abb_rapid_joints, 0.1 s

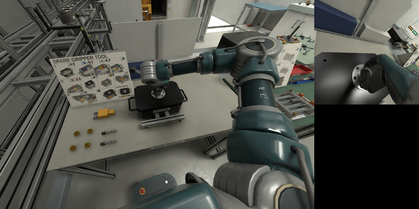R joints 103 41 -111 112 60 -91 117, 547 -160 983, 1 0 -100, 71 -70 0, 39, tips 15 18 124, 24 72 126, 5 73 126, -10 43 55, -22 42 51. Torso joints 709. Base. Head -17 52. Camera 127 -26 1423, 59 -18 -79, -29 -96 0
MoveAbsJ [102.5,41.1,-110.7,111.6,60.2,-91.1,117.3], vmax, fine, tool0;
g_MoveTo 39.1;
Set_thumb [14.9,18.4,124.2];
Set_index [23.7,72.3,125.5];
Set_middle [5.3,72.8,125.6];
Set_ring [-10.4,43.2,55.5];
Set_little [-22.0,42.2,50.6];
Set_torso [709.1];
Set_base [0.0,0.0,0.0];
Set_head [-16.9,52.0];

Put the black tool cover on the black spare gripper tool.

MoveAbsJ [102.2,41.2,-110.5,111.9,60.0,-90.8,117.7], vmax, fine, tool0;
g_MoveTo 24.3;
Set_thumb [17.4,53.4,112.4];
Set_index [21.6,53.9,120.4];
Set_middle [5.3,55.5,119.2];
Set_ring [-10.6,43.5,55.4];
Set_little [-21.4,41.7,51.0];
Set_base [0.2,0.0,0.0];
